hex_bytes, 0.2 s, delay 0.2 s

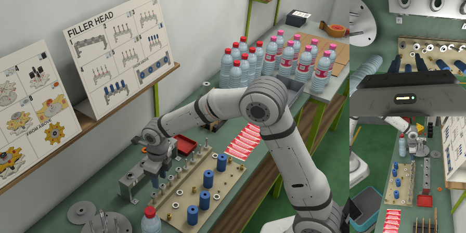R -64 933 807, 1 100 0, 46 0 89, 40. Base. Camera 1084, -1 63 78, 100 1 0

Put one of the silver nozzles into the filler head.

81E7DA8417FE7FC855A2B800800800
